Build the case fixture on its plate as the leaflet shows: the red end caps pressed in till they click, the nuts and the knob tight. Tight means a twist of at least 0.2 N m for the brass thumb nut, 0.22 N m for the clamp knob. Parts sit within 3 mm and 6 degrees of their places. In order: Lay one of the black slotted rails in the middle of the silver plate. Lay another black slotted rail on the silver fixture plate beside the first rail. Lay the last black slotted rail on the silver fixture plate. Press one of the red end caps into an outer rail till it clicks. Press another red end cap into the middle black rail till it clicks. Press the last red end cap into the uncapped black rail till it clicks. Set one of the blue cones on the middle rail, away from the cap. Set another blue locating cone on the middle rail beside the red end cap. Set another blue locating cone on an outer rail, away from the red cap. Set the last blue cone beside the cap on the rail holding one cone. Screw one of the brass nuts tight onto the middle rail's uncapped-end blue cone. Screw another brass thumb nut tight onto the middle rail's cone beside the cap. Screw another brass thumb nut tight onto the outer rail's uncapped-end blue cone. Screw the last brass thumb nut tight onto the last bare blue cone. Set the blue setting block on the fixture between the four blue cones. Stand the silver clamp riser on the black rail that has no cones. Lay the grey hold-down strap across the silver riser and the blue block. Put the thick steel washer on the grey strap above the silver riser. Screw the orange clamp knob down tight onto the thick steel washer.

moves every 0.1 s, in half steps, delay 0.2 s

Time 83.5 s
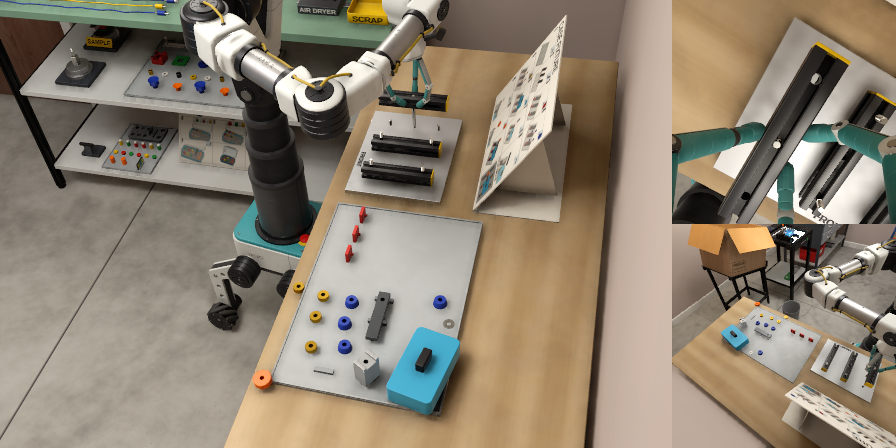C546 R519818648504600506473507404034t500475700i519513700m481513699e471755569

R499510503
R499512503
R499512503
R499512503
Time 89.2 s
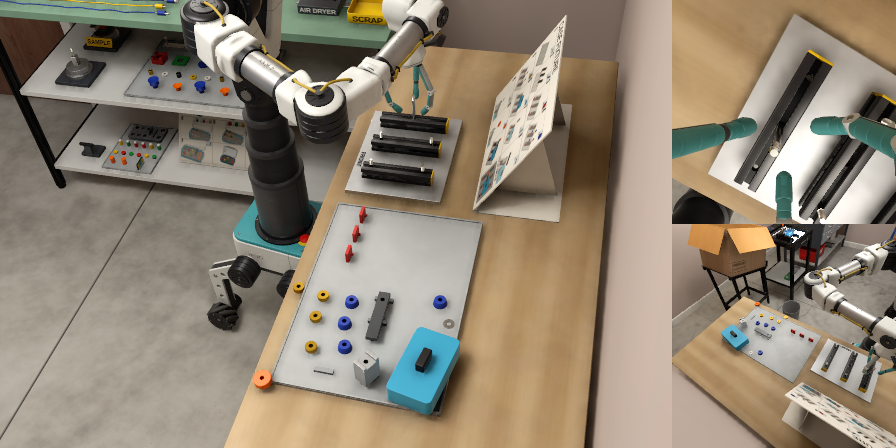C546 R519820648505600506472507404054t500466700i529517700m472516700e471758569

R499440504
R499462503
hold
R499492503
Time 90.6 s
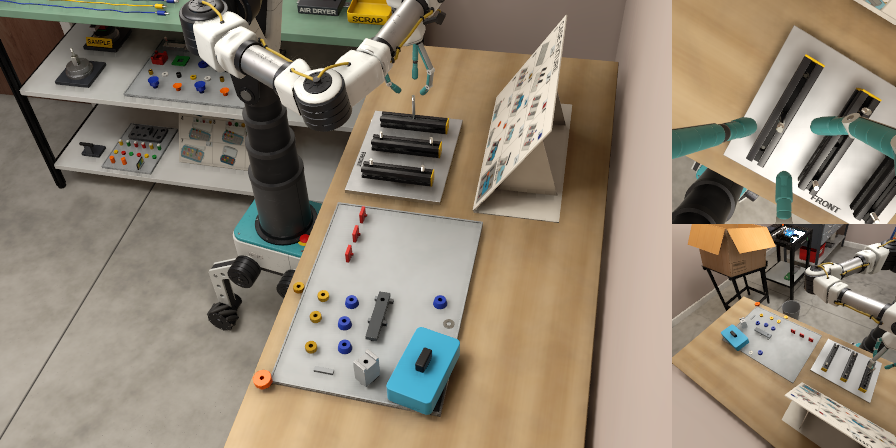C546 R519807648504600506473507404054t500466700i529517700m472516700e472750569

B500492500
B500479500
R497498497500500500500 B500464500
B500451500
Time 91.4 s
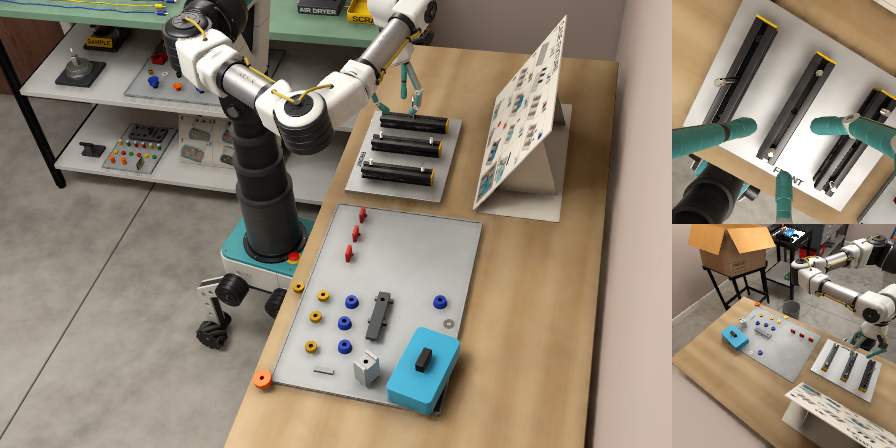C546 R510807627504600505472506404054t500466700i529517700m472516700e462750549

B500450500
B500461499
B500473499
B500486500
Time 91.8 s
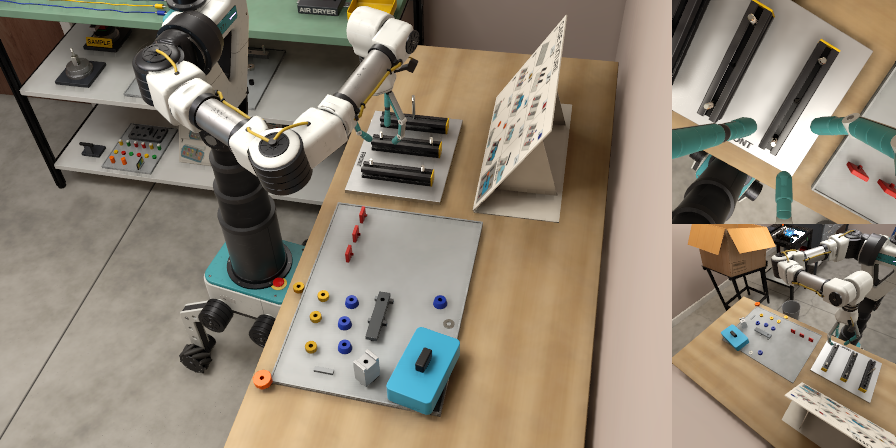C546 R500807604504600506472507404054t500466700i529517700m472516700e454750528

hold
hold
hold
hold
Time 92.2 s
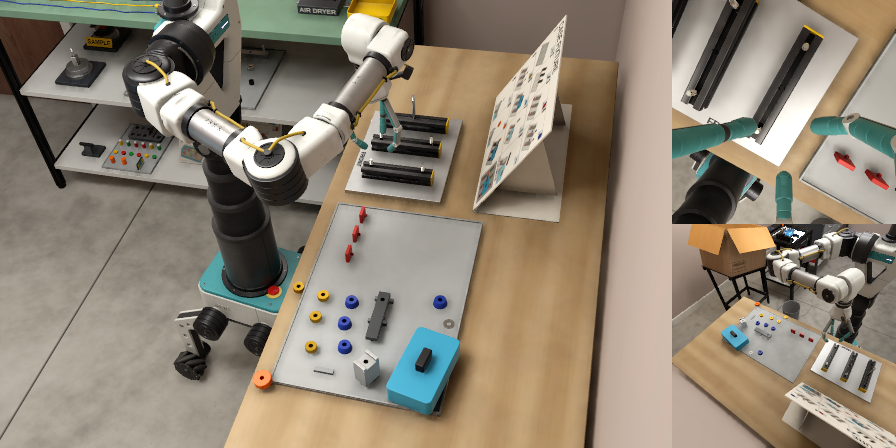C546 R498807600504600506473507404054t500466700i529517700m472516700e452750523

hold
hold
hold
hold
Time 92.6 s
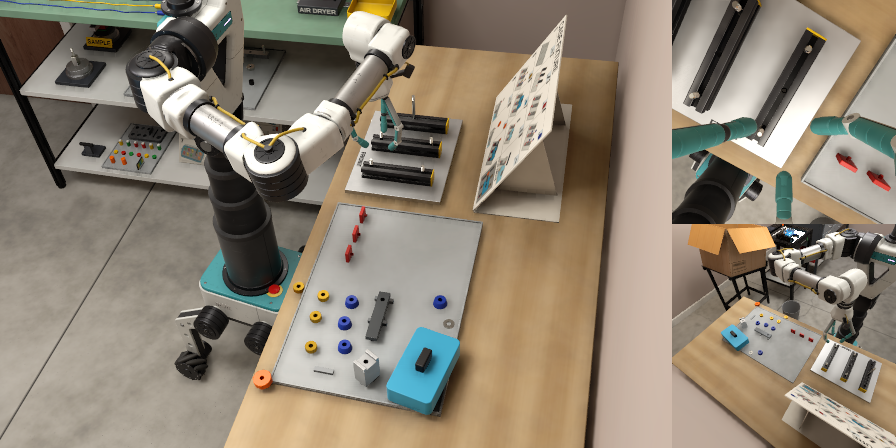C546 R498807601504600505472506404054t500466700i529517700m472516700e451750522

hold
R490504489498508501500t500501500i498499500m502499500
R479512471499518503500i498499499m502499499
R463522443498534505500t500508498i490494497m510494497
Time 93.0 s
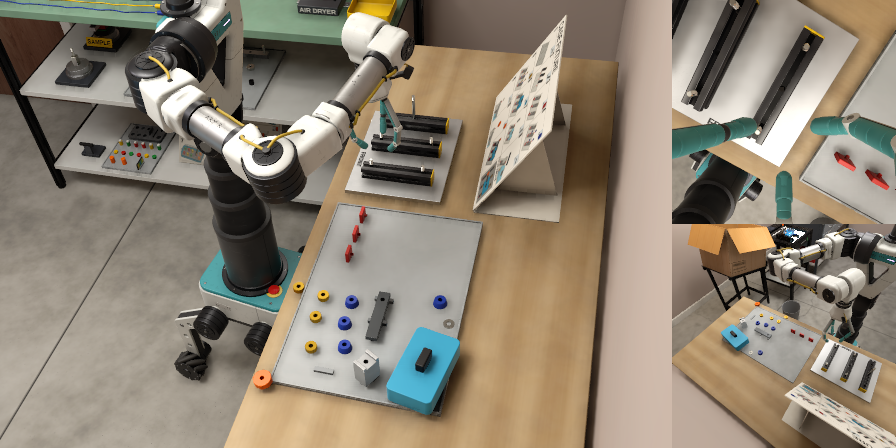C546 R498807600504600505472506404054t500466700i529517700m472516700e451750521

R452530424498546505500t500502500i498499500m502499500
R443540410496554506500t500504499i495497499m505497499
R440552409494556506500t500499501i503502501m496502501
R450568422496548506500
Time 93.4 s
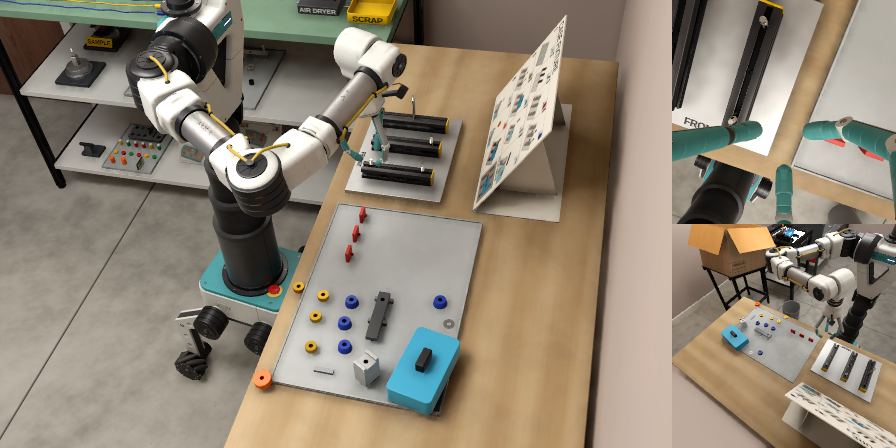C546 R492811589503600503452504412042t500471699i523513699m477513699e443752515

R463580443495536504500i503502501
R478574467497522503500m499501501
R489558487
R497532497
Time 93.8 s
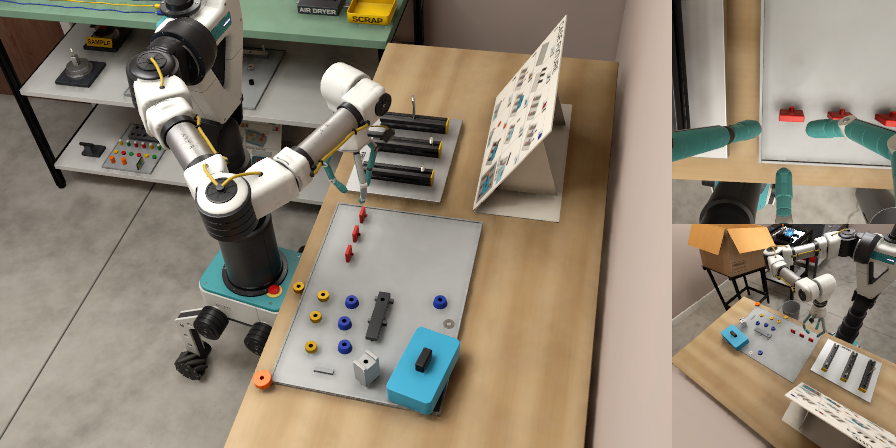C546 R483824576501600501430501428045t500471699i525514699m475514699e429757507

R499514503
hold
hold
hold
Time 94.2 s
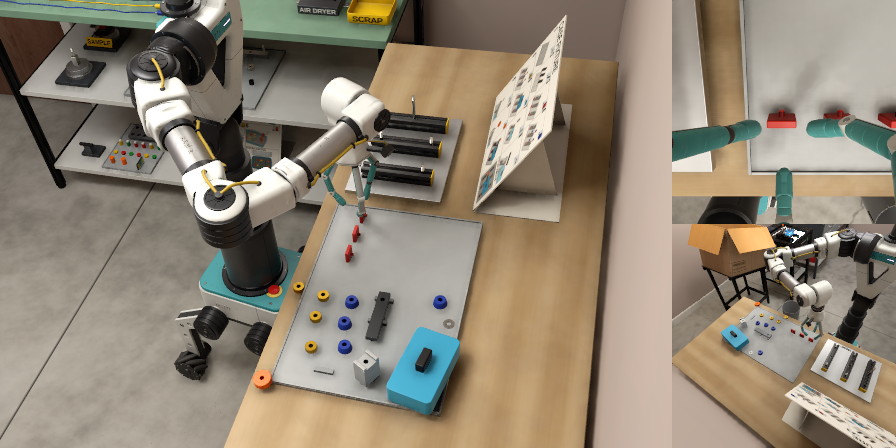C546 R483830574500600500428500430046t500471699i525515699m475515700e427761506

Rm509495501
hold
Rm510494501
Rm511493499
hold
Rm506496499
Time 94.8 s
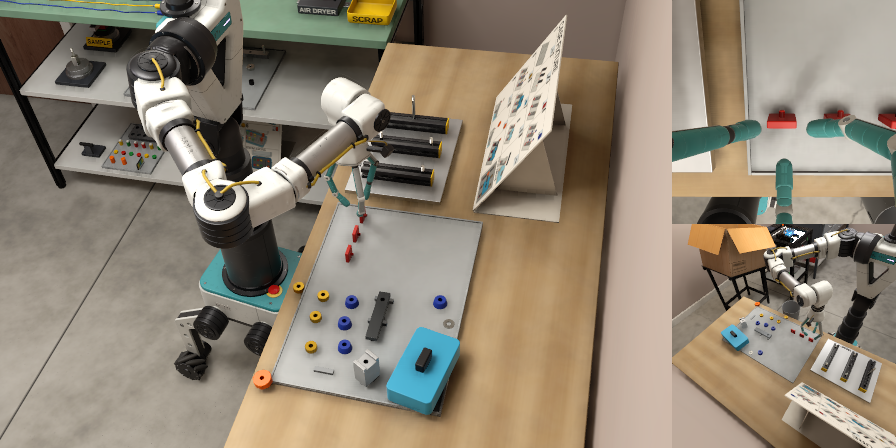C546 R483830574500600500428500430039t500471699i525515699m483510701e427761506

hold
hold
hold
R499512504
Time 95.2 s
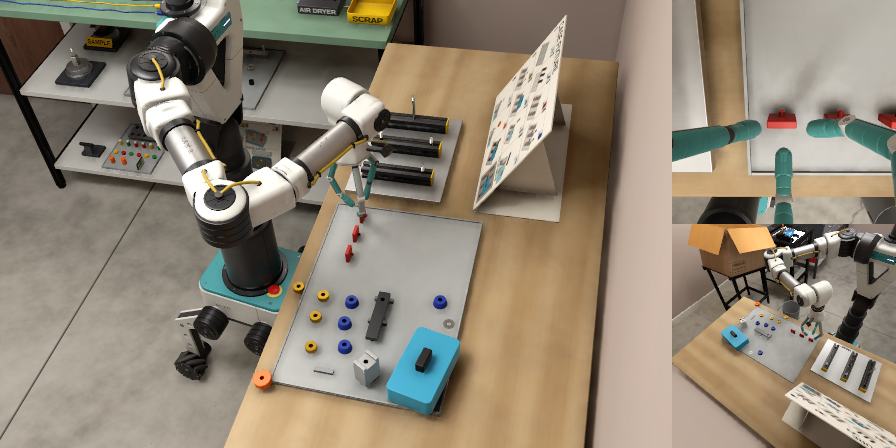C546 R483830574500600500428500430032t500471699i525515699m492504700e427761506

R498526507
R498538507
R498538505
R499532503
R499522503
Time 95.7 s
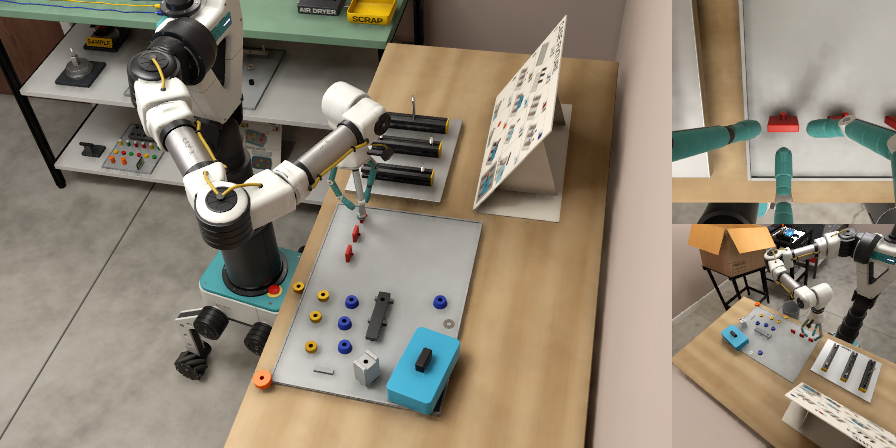C546 R482834575500600500428500430032t500471699i525515699m492504700e427763506

R499512503
hold
hold
hold
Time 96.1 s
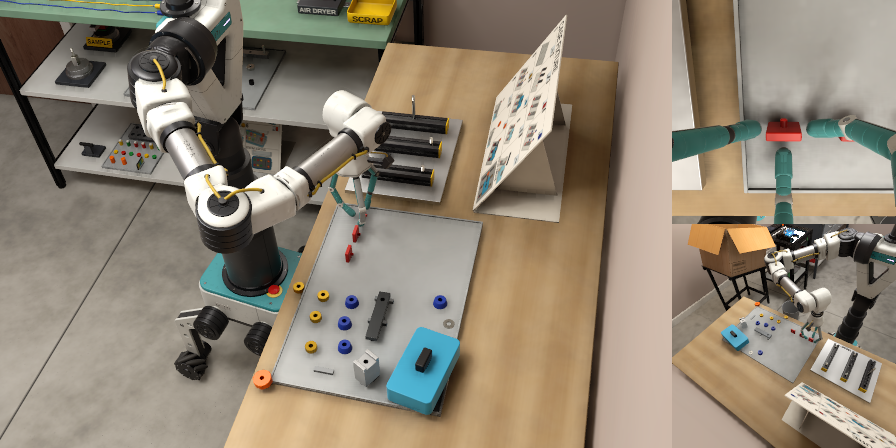C546 R482839575500600500428500430032t500471699i525515699m492504700e427765507

Rt500510500i492495500m508496496
hold
hold
Rt500503500i496497500
Rt500504499i494496499
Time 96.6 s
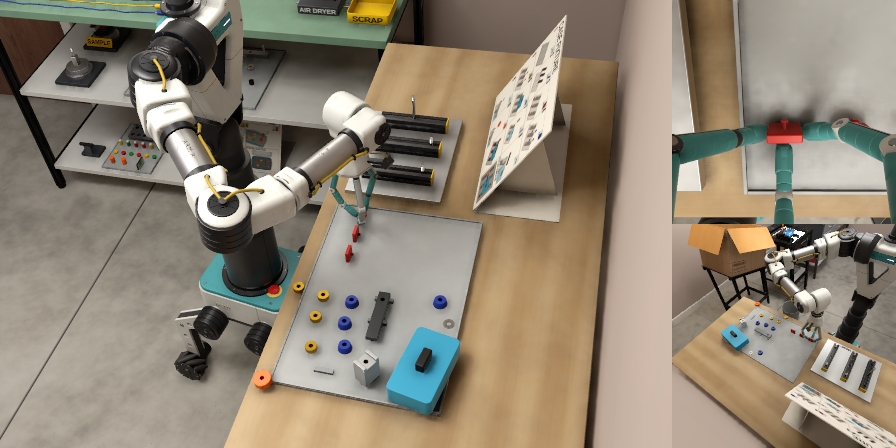C546 R482839575500600500428500430018t500478700i520512700m499501696e427765507

Rt500506499i492494498
Rt500507498i490492497
Rt500508498i490490497
Rt500509498i489488496
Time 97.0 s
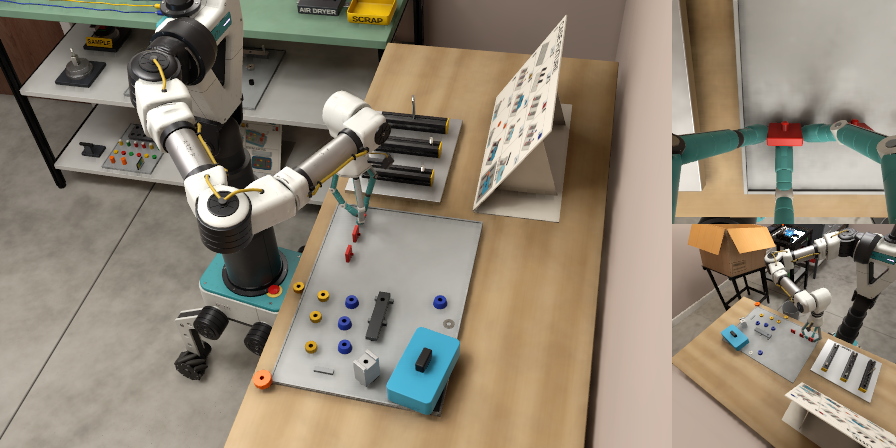C546 R482839575500600500428500430016t500479700i518512700m500500696e427765507

hold
hold
R499480503
R499460504
